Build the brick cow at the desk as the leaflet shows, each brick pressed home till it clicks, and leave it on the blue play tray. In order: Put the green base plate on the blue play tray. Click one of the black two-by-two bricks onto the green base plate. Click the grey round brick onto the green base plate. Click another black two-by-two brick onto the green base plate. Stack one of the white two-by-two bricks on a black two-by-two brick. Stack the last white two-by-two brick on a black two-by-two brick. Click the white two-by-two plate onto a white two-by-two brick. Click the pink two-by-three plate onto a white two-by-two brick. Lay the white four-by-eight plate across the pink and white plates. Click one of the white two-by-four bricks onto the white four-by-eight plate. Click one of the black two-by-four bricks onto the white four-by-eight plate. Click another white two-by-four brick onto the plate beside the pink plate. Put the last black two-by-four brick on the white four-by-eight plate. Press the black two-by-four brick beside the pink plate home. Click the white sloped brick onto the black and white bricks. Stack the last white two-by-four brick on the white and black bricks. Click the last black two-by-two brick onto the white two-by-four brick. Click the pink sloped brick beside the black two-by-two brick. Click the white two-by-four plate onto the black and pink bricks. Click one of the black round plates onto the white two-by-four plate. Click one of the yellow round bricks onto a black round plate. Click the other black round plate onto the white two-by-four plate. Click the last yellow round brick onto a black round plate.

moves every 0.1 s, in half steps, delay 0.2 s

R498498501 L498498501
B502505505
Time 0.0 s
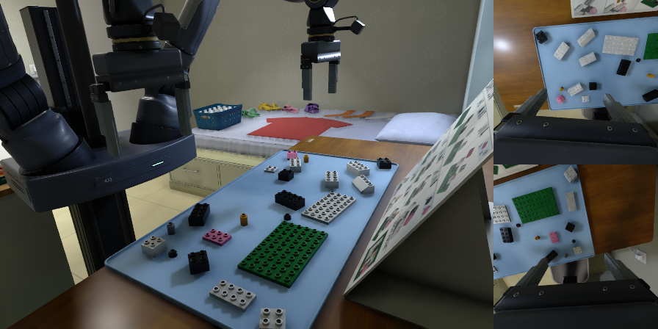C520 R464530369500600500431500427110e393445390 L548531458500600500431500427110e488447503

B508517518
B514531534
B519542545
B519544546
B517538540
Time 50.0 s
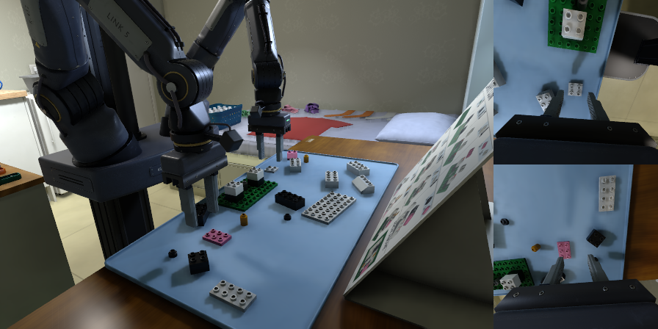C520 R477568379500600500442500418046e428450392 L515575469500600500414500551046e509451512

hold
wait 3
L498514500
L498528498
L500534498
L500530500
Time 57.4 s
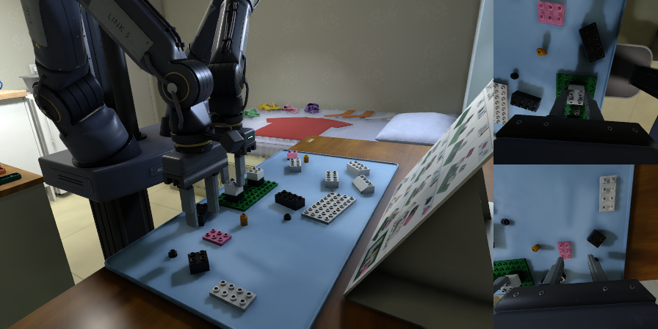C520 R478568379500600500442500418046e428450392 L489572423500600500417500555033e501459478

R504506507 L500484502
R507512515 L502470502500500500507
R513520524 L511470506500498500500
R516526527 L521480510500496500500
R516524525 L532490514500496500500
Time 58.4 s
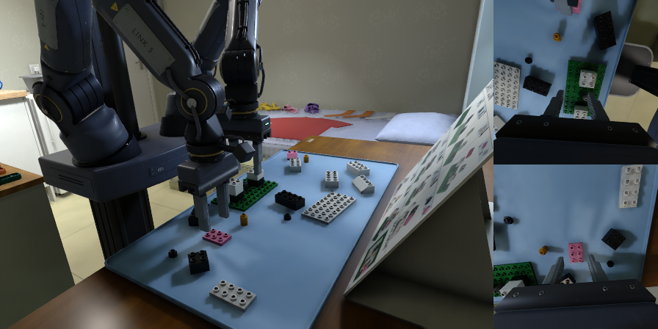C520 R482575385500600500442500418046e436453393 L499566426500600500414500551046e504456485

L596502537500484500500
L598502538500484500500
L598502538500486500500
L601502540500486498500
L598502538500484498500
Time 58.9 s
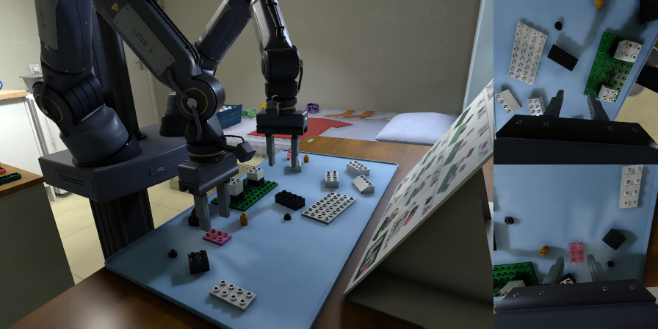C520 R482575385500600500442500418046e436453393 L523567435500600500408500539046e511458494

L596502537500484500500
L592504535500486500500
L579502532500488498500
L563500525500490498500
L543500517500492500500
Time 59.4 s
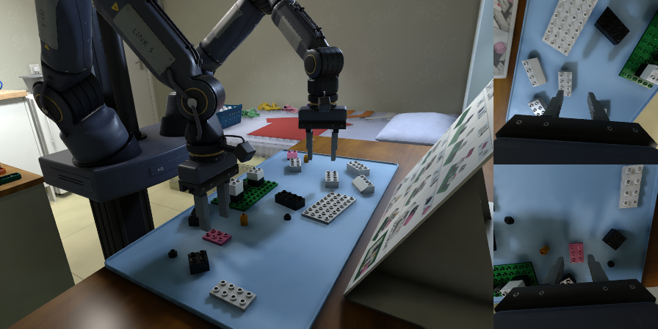C520 R482575385500600500442500418046e436453393 L545568443500600500404500528046e519463501

L522500508
hold
hold
hold
hold
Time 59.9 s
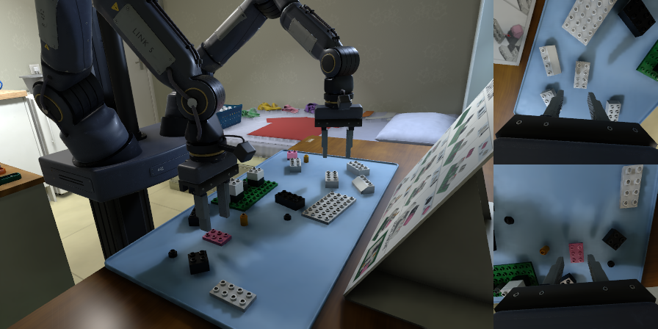C520 R482575385500600500442500418046e436453393 L556568447500600500403500523046e522465503

hold
hold
L496498499
hold
L498498500
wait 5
R500514498
R499528496498502500500
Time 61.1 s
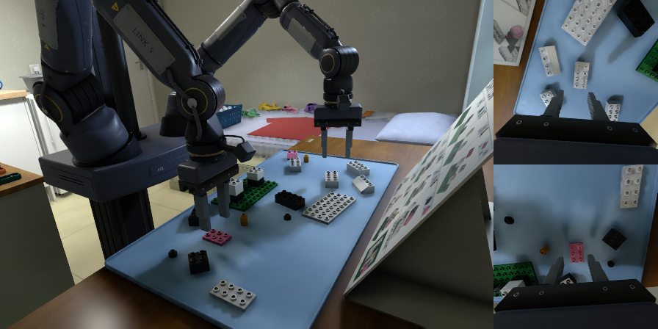C520 R482575385500600500442500418046e436453393 L555568447500600500403500523046e522465503

R500534498
R500530500
R498522500
R498512500500500498460
R498504500500500500460
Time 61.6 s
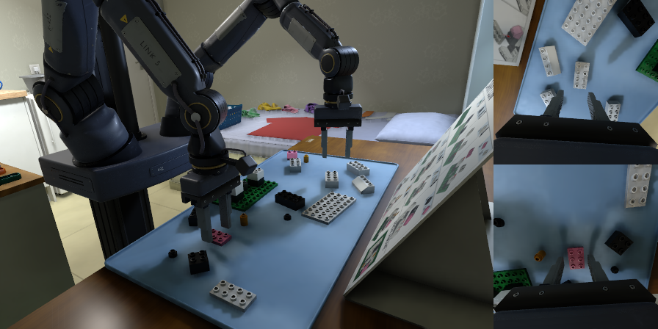C520 R482581385499600500442499419046e440457392 L555568447500600500403500523046e522465503

R498500500500500500460
hold
R498498502500500500466
hold
R498496502
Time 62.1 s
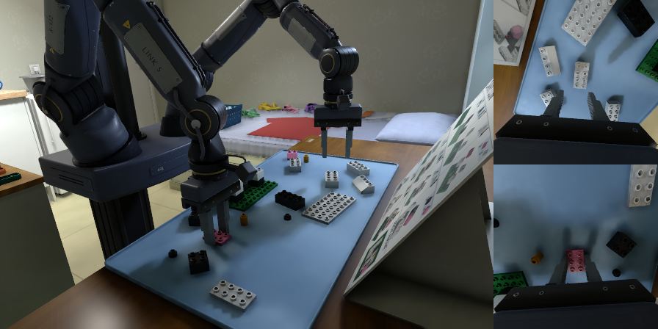C520 R482583385500600500442500419031e441458392 L555568447500600500403500523046e522465503

R498484502500498500500
R501470506500494500500
R503464514500490500500
R507466521500484500500
R510468535500472500500
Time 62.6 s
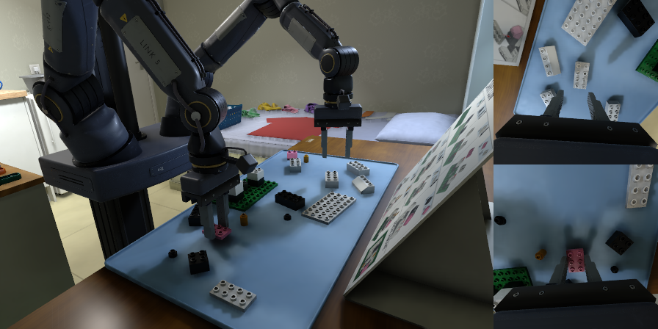C520 R482579386500600500444500417031e439456393 L555568447500600500403500523046e522465503

R514468548500462500500
R520468563500450500500
R524468573500442500500
R524472573502442500500
R521474567502446500500
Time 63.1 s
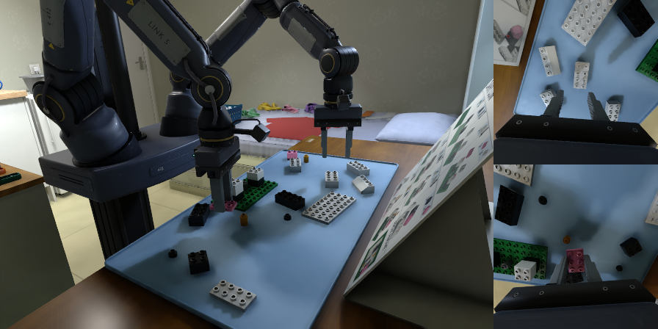C520 R486572395500600500468499405031e437452397 L555568447500600500403500523046e522465503

R517482552500458500500
R513488540500468500500e508504500
R513494540500468500500
R514498546500462500500
R519498561500450500500
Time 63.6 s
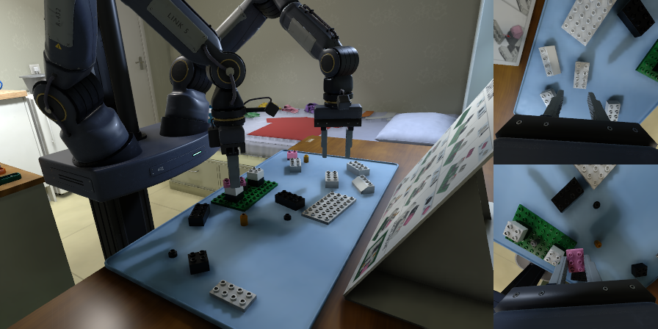C520 R491566412500600500513500401031e438451400 L555568447500600500403500523046e522465503

R524500573502442500500
R527500578502438498500
R525500578500438498500
R522500573500442500500
R520504563500450500500
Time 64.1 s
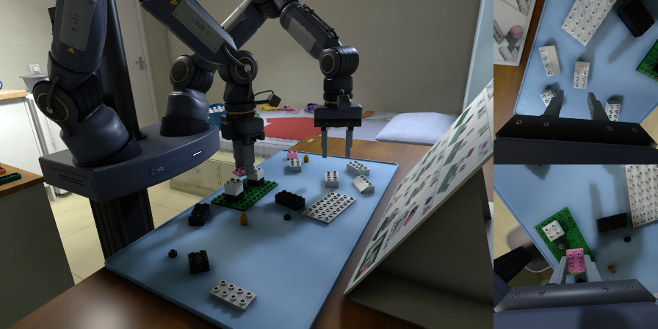C520 R497566429500600500558500419031e445453402 L555568447500600500403500523046e522465503

R516512546500462500500
R508518529500476500500
R503512514502488500500
R499504504
hold
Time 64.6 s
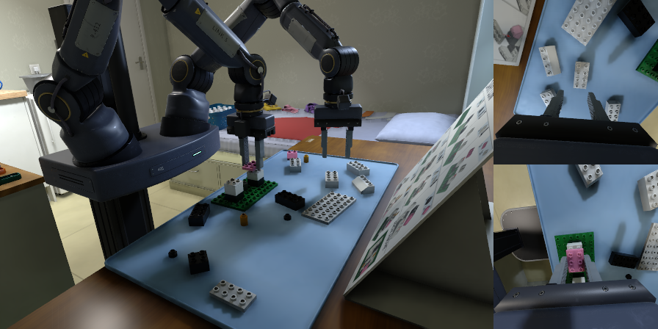C520 R502569441500600500583500444031e454458407 L556568447500600500403500523046e522465503

hold
hold
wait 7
R498504500
R498508500
R500508502
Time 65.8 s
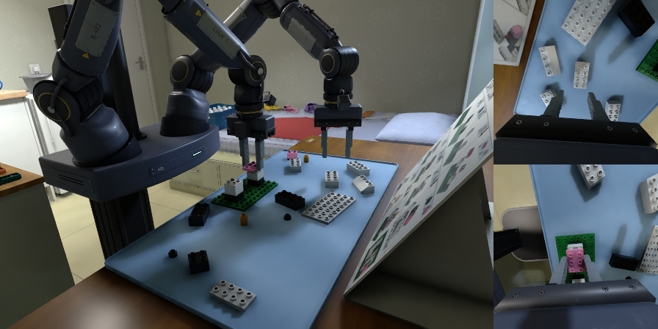C520 R502569441500600501583500444031e454459407 L556568447500600500403500523046e522465503

R500504502
R498502500
R495500497
R496500499
R496500501
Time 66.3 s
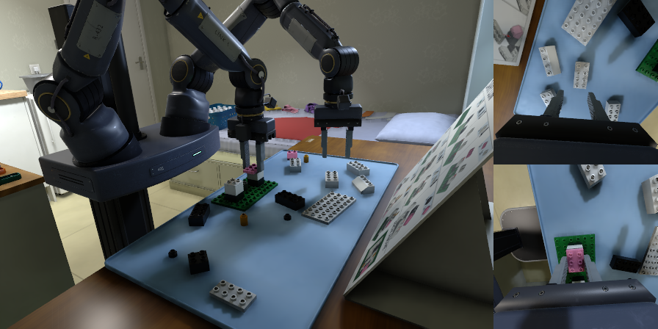C520 R502571442500600500583500444031e455459407 L556568447500600500403500523046e522465503

R498500500
R502502500
R500504500
R500508500
R498514500
R498518500
